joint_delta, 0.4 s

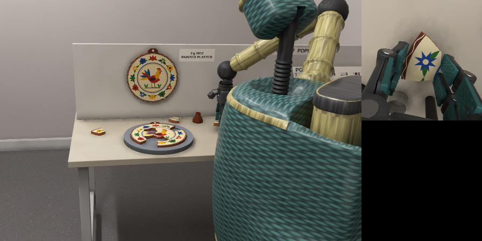R joints 167 51 -10 121 -63 -52 -26, 550 -508 49, 0 1 -100, 75 -66 0, 49. Torso joints 487. Base. Camera -398 946 711, 59 -72 -36, -76 -65 4

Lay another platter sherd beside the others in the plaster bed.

R438432602527537519622494 T499
